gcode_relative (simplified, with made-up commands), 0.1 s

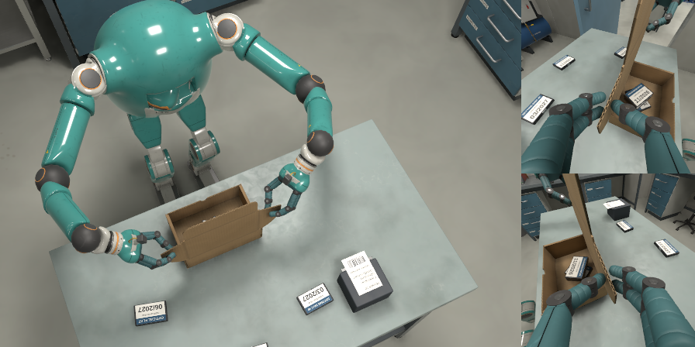R 677 -207 1046, 30 74 -60, 93 -38 -1, 4, tips 0 -12 145, 12 9 147, -12 10 147. L 680 106 1047, 29 -74 -61, -93 -37 1, 7, tips 0 12 146, 12 -11 147, -12 -11 147. Base. Camera 1249 -215 2620, -39 19 -90, 42 91 1

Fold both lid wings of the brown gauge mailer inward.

T1 G91 G1 X-0.1 Y-0.1 Z-0.6 A0.0 B0.0 C-2.0 S0.0
T1 M100 (middle) 0.0 0.5 -1.1
T2 G91 G1 X-0.3 Y-0.2 Z-1.0 A0.0 B0.0 C1.5 S0.1
T2 M100 (thumb) 0.0 1.3 -0.4
T2 M100 (index) 0.0 1.6 0.1
